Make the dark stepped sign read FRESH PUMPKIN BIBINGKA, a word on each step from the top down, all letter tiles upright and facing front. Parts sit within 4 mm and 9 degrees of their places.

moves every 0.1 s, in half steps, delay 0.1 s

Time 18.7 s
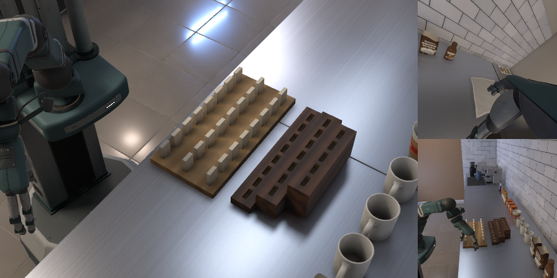C549 R410722405500600500515500401096t515488623i521606624m504606625e390709512

hold
B502500506
B508500520
B516501538
R506502500 B522501554
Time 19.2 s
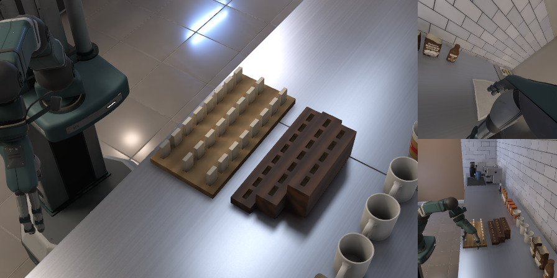C549 R421721405501600500520500402096t515488623i521606624m504606625e395709511

B524501561
B524501561
R498498501 B521501554
B516501540
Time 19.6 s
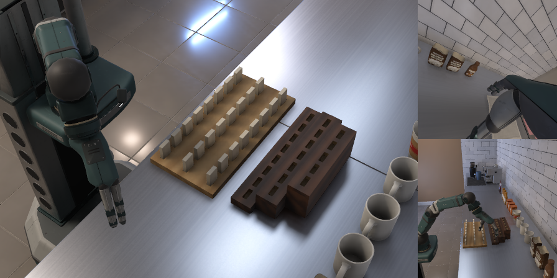C549 R457722410500600500537500407096t515488623i521606624m504606625e412709509

B509500520
R496498500 B502500507
B499500506
R498500501 B500500514
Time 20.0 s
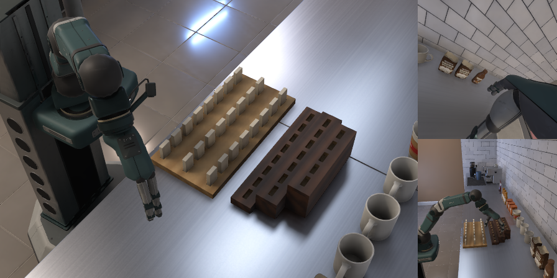C549 R464722411500600500541500409096t515488623i521606624m504606625e416709509

B501500522
B501500530
R500498500 B500500537
R501498502 B500500543
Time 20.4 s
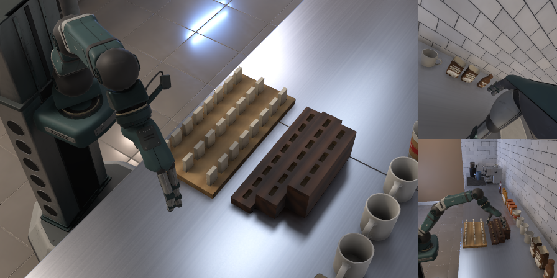C549 R475722417500600500547500412096t515488623i521606624m504606625e419709511

R503500501 B500500549
B501500555
B501500561
R501500502 B501500566
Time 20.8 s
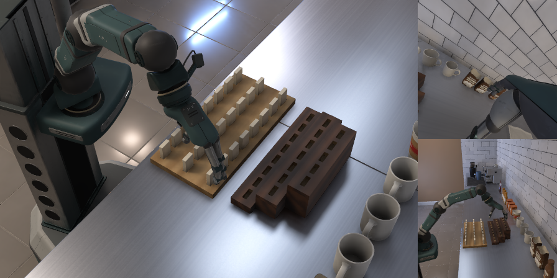C549 R495721433500600500560500420096t515488623i521606624m504606625e426709516

R501500502 B501500571
B501500574
B501500578
B501500581
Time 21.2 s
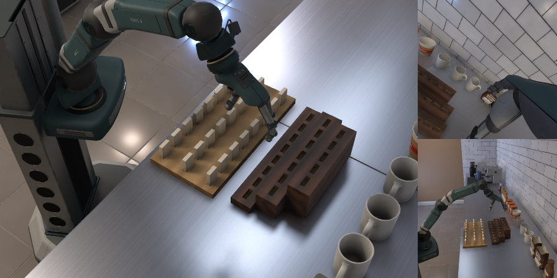C549 R523722463500600500577500436096t515488623i521606624m504606625e436709528

B501500583
R501500502 B501500585
B501500586
B501500587
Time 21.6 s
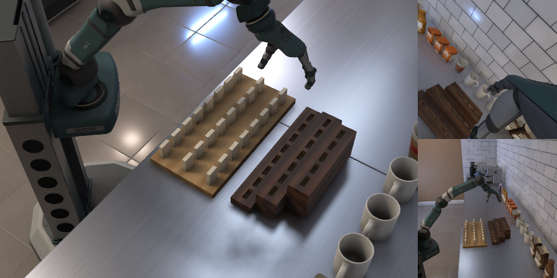C549 R543722500500600501591500457096t515488623i521606624m504606625e443709542

B501500587
B502500586
B502500585
B501500583
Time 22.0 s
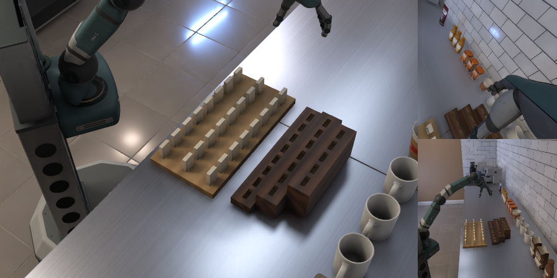C549 R553721537500600501598500478096t515488623i521606624m504606625e445709554

B501500580
B501500577
B501500573
R500500500 B501500569
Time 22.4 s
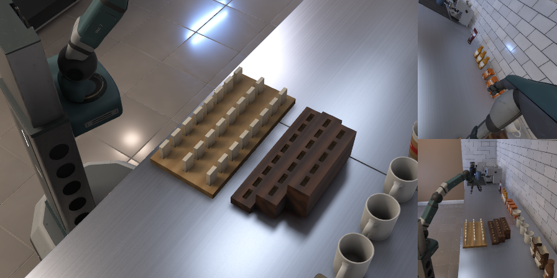C549 R554722576500600501600500502096t515488623i521606624m504606625e446709568

B501500564
B501500559
B501500554
R500500500 B500500547
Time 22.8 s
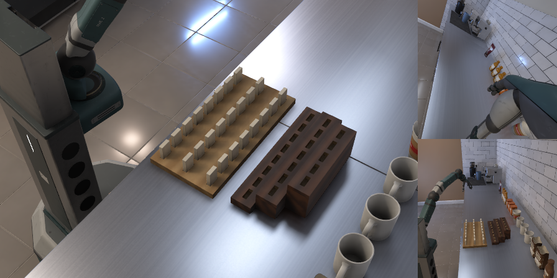C549 R548721607500600501598500520096t515488623i521606624m504606625e443709580

B500500541
R501500497 B500500534
B501500527
B501500520
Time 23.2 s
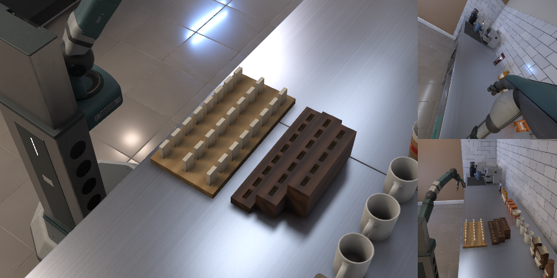C549 R541722627500600500595500532096t515488623i521606624m504606625e440709588

B500500513
R499500498
hold
hold
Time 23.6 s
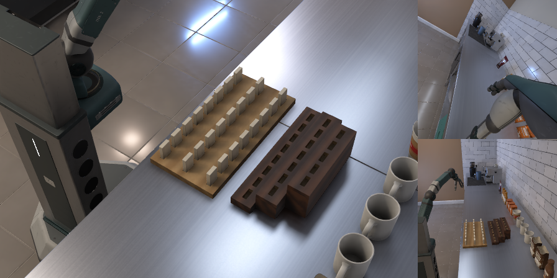C549 R540722630500600500594500534096t515488623i521606624m504606625e439709589

R501500502
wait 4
Ri501500500m501500500
Ri502500500
Ri502500500m502500500
hold
hold
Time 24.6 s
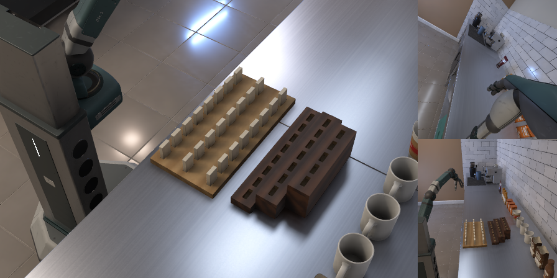C549 R540722630500600500594500534096t515488623i523605624m506606625e439709589

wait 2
R493504488499500498500t500504501i501494501m500495500
R484510472498500496500t500511501i501485501m500488500
R471516447496500495500t500512501i500486501m500488500
R463526422495502493500t500513500i500489500m500488500
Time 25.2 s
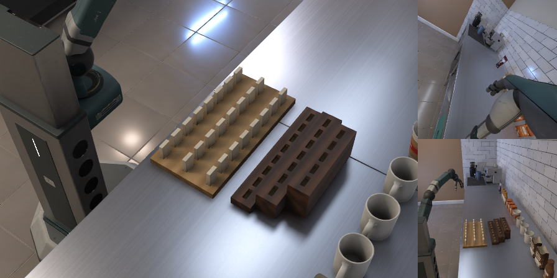C549 R538723626502600500594499534086t515495624i524594626m506598625e431704585

R458534394494506492500t500511500i500489500m500488500
R455536376492510490500t500512500i500489500m500488500
R454538368491512493500t500513500i500489500m500488500
R455542365491514493500t500511500i500488500m500488500
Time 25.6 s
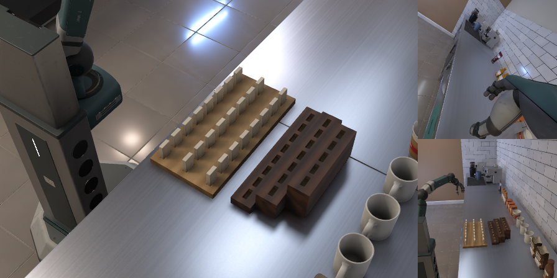C549 R530729607507600496595494530061t515508624i524582626m506585625e416698577

R454542363489516494500t500510500i500488500m500488500
R452540364489516494500t500509500i500494500m500490500
R452540364490518496500t500508500i500496500m500495500
R450542365490520496500t500503500m500497500
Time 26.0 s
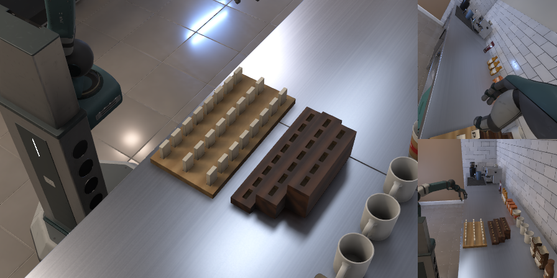C549 R521737580512599488597491521034t515521625i524569626m506571625e399695573

R449542365490522498500t500499500
R447542366490524498500t500505499i500496499m500496499
R445542367490526498500t500502500i500499500m500499500
R441544369491526499500
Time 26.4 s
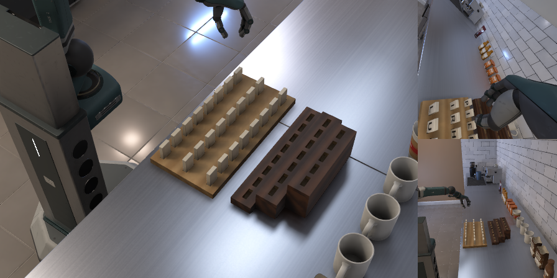C549 R510746553513597480599488506028t515524624i524567626m506567625e388695574

R440544371491528499500i500502500
R440542376494528500500i500501500
R443536389494526500500
R450530406496522502500
